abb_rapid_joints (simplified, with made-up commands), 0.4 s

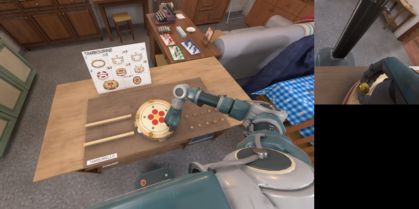R joints 35 54 -60 101 93 -87 -104, 347 -185 77, 0 -1 -100, -79 62 0, 17, tips 15 31 124, 24 62 124, 6 63 125, -10 40 62, -21 39 56. Torso joints 815. Base. Camera 121 -23 723, 52 -14 -84, -27 -96 0
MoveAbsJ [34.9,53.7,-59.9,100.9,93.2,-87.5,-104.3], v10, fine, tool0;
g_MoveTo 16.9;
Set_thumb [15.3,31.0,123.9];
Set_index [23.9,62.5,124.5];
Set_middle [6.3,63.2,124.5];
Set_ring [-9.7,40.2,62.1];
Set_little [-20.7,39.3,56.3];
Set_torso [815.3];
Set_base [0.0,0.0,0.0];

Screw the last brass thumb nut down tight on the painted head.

MoveAbsJ [20.3,68.2,-53.1,113.3,91.0,-49.4,-62.5], v150, fine, tool0;
g_MoveTo 1.5;
Set_thumb [17.2,54.0,115.8];
Set_index [21.7,51.5,121.5];
Set_middle [5.4,51.2,119.6];
Set_ring [-9.6,40.3,58.0];
Set_little [-20.6,39.8,53.3];
Set_torso [814.2];
Set_base [0.0,0.2,0.0];
